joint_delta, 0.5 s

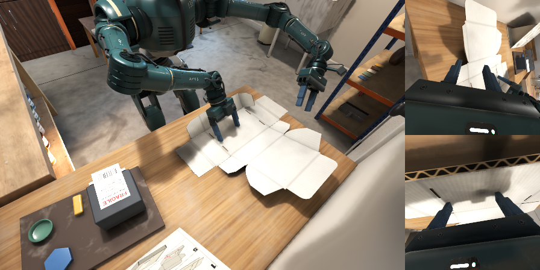R joints 97 22 -117 111 51 -66 99, 488 -49 18, 55 4 -83, -8 100 0, 99. L joints 86 44 -88 69 -54 50 -11, 639 173 131, 35 -70 -62, -48 -71 51, 49. Torso joints 374. Base. Camera 763 -486 610, -43 45 -78, 67 74 5

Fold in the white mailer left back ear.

R495491494492512503487501 L430498526485551345572491 T498 B500500500
